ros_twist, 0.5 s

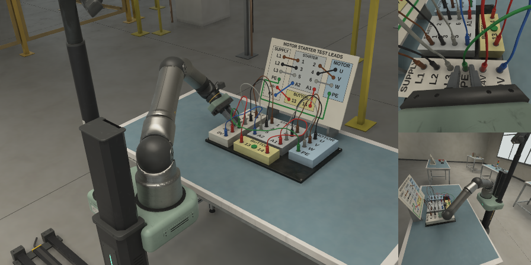R 627 185 919, 11 -78 -62, -99 -13 -1, 20. Base. Camera -709 -1002 1888, 60 63 -49, 70 -71 -7

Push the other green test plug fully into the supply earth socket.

twist: {linear: {x: -0.029, y: 0.128, z: 0.128}, angular: {x: 0.05, y: 0.01, z: 0.22}}
gripper: {position: 0.020}
cmd_vel: {linear: {x: 0.000, y: 0.000}, angular: {z: 0.000}}
